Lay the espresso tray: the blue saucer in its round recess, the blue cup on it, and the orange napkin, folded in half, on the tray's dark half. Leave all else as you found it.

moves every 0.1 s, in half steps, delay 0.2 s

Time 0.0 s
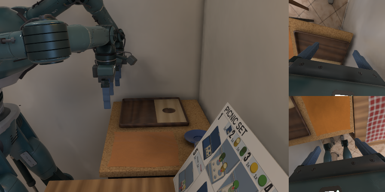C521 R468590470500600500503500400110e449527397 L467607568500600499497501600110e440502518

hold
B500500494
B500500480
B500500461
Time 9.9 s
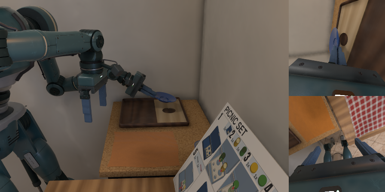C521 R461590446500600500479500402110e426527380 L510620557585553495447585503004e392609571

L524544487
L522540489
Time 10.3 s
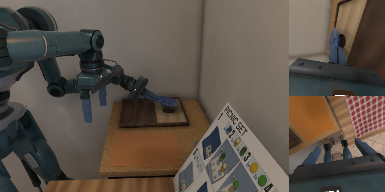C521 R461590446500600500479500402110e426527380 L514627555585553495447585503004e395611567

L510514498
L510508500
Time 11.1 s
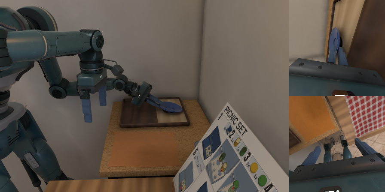C521 R461590446500600500479500402110e426527380 L517632554585553495447585503018e397611565

hold
hold
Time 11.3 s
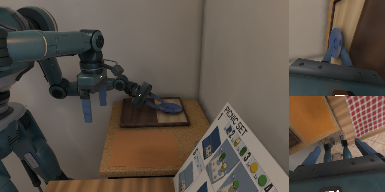C521 R461590446500600500479500402110e426527380 L517632554585553495447585503036e397611565

hold
hold
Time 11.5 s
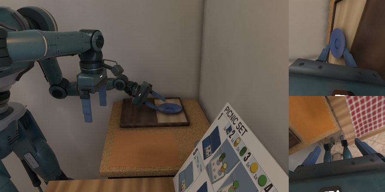C521 R461590446500600500479500402110e426527380 L518631554585552495448585503046e397611565

hold
R500482500 L474492502e481496514
R500462500 L453474500497500505534
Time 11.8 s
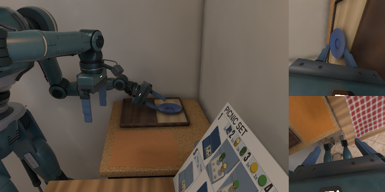C521 R461590446500600500479500402110e426527380 L518631554586552495448586503046e397611565

R498444500 L459456480489498505500
R498436500 L482452453481496506500
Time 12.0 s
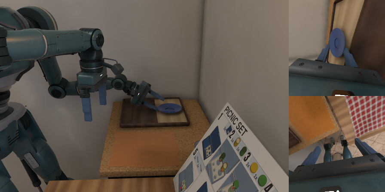C521 R461587446500600500479500402110e426525380 L513629554585553495447585503051e393610567

R502430500 L510454422470494513500
R502426500 L528452402462494514500
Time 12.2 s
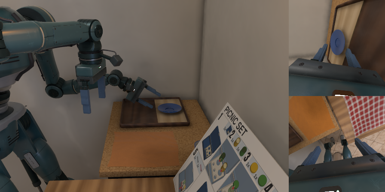C521 R461580446500600500479500402110e425522380 L510624550584554493446584496069e393611565

R500424500 L536452392459492517500e578506424
R498424500 L535454388459492517500
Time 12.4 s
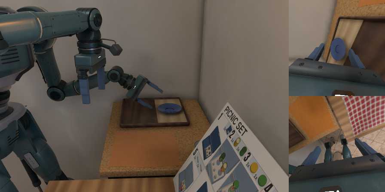C521 R461574446500600500479500402110e425520380 L512620543582557489442581487080e396612562

R498426502 L535460386457492520500
R500430500 L536470384458492522500
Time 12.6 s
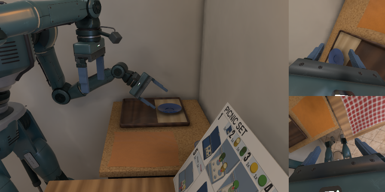C521 R461564446500600500479500402110e423515381 L517614528578560481438572470080e408613549

R500440500e492468508 L538480383458490522500
R500452500 L538490381458490522500
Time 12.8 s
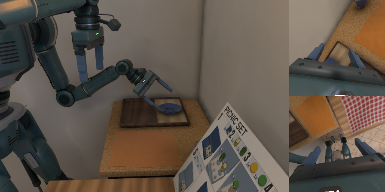C521 R461556446500600500479500402110e423512382 L521611516574562474434561457080e415611539

R500466500 L536502382458490523500e542468419
R500476500 L536512382458490525500e537464426
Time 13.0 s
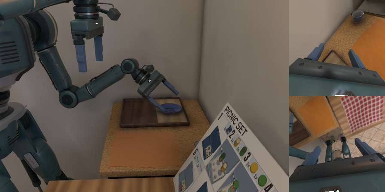C521 R461551446500600500479500402110e422509383 L526610503570563467431548446080e421608529

R500486500 L537520379458490525500e538462441
L536524384462490525500e541462460
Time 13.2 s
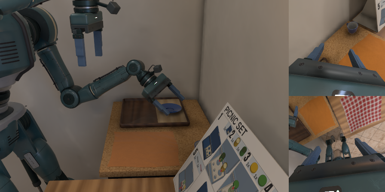C521 R461548446500600500479500402110e422508383 L530611491566564460430533437080e425604521

L537532396466490524500e542462466
L534540413474492520500
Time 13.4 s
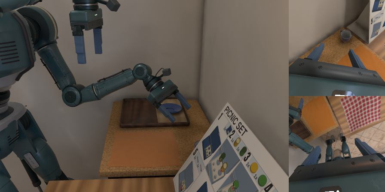C521 R461548446500600500479500402110e422507383 L533613481563563455430521432080e427602518

L528542441482496512500
L520538469
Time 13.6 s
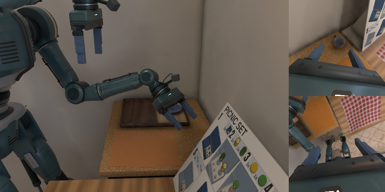C521 R461548446500600500479500402110e422508383 L538618468558563449432504427080e434596513

L512524491
hold
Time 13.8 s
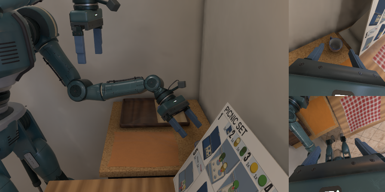C521 R461548446500600500479500402110e422508383 L540622464557562447432500427080e436594511

hold
hold
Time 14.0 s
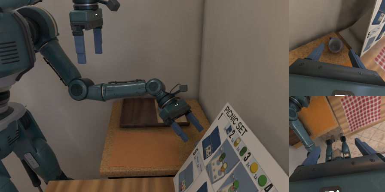C521 R461548446500600500479500402110e422508383 L540623464558562447432500427080e436593511

hold
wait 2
L508524492
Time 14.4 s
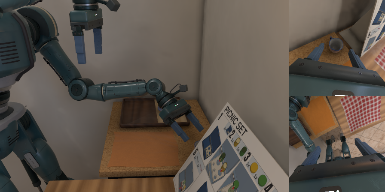C521 R461548446500600500479500402110e422508383 L540623464558562447432500426080e436594512

L519544484
L526546480
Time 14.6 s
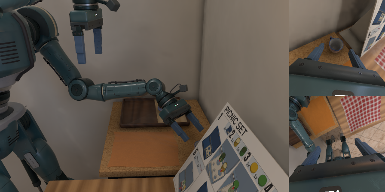C521 R461548446500600500479500402110e422508383 L541623464558562447432500426080e436594512

L526536478
L524528478
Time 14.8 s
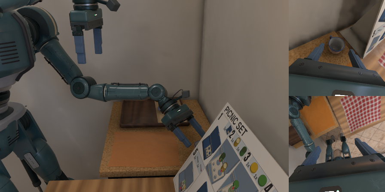C521 R461548446500600500479500402110e422508383 L544630462558562447432500426080e440590511

L522522481
L514514489
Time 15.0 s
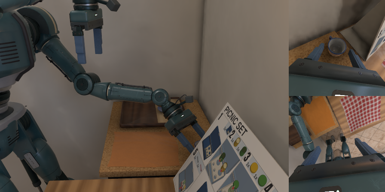C521 R461548446500600500479500402110e422508383 L546633459558562447432500426080e444586511

hold
hold
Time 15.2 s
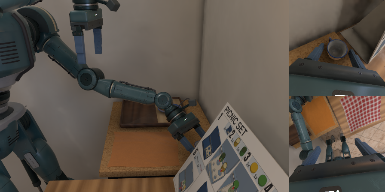C521 R461548446500600500479500402110e422508383 L548634458558562447432500426080e448581511

hold
hold
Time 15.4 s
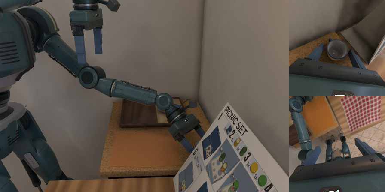C521 R461548446500600500479500402110e422508383 L548634458558562447433500426080e448581511

L500500498500500500460
L500500498500500500460
L500500500500500500460
